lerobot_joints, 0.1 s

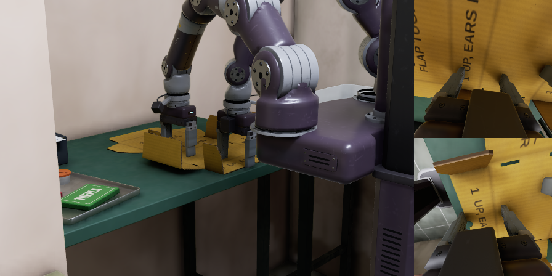R joints -38 25 32 103 -5 19 -48, 339 20 14, 4 -1 -100, 100 1 4, 81. L joints -16 45 21 75 0 39 -73, 511 62 15, 0 0 -100, -100 -3 0, 81. Torso joints 656. Base. Camera -617 1068 443, 69 -68 -26, -71 -71 -1
{"right_j1.pos": -37.7, "right_j2.pos": 25.2, "right_j3.pos": 32.2, "right_j4.pos": 102.9, "right_j5.pos": -5.4, "right_j6.pos": 18.7, "right_j7.pos": -47.8, "right_grip.pos": 86, "left_j1.pos": -15.7, "left_j2.pos": 45.2, "left_j3.pos": 20.6, "left_j4.pos": 75.0, "left_j5.pos": 0.0, "left_j6.pos": 39.2, "left_j7.pos": -72.8, "left_grip.pos": 86, "t1.pos": 656.3, "forward.pos": 0.0, "left.pos": 0.0, "turn_left.pos": 0.0}

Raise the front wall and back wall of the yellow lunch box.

{"right_j1.pos": -36.5, "right_j2.pos": 26.3, "right_j3.pos": 30.7, "right_j4.pos": 101.5, "right_j5.pos": -2.3, "right_j6.pos": 21.2, "right_j7.pos": -52.1, "right_grip.pos": 85, "left_j1.pos": -15.9, "left_j2.pos": 45.9, "left_j3.pos": 21.5, "left_j4.pos": 75.3, "left_j5.pos": 0.0, "left_j6.pos": 37.8, "left_j7.pos": -72.8, "left_grip.pos": 87, "t1.pos": 655.4, "forward.pos": 0.1, "left.pos": -0.2, "turn_left.pos": 0.0}
